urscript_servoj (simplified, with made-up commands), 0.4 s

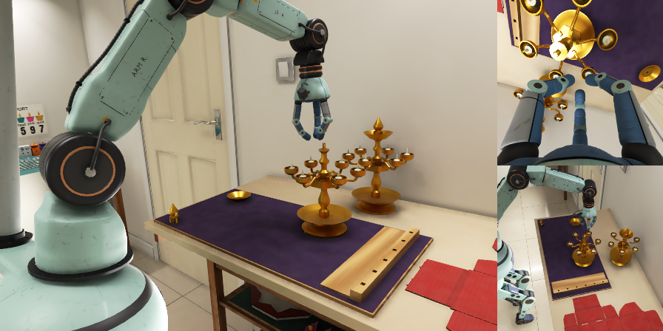R joints 16 23 77 0 70 -89, 520 -161 262, 2 -5 -100, 30 95 -4, 20, tips 0 -18 146, 16 9 146, -16 9 147. Torso joints 245. Base. Camera -299 -571 418, 76 60 -25, 60 -79 -6
servoj([0.2861, 0.3962, 1.3449, 0.0016, 1.2145, -1.5501])
rq_move(218)
set_thumb([0.000, -0.018, 0.146])
set_index([0.016, 0.009, 0.146])
set_middle([-0.016, 0.009, 0.147])
set_torso([0.245])
set_base([0.000, 0.000, 0.0000])

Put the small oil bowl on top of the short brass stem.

servoj([0.0658, 0.3968, 1.5023, -0.0865, 1.0565, -1.4632])
set_thumb([0.000, -0.019, 0.146])
set_index([0.017, 0.009, 0.146])
set_middle([-0.016, 0.009, 0.146])
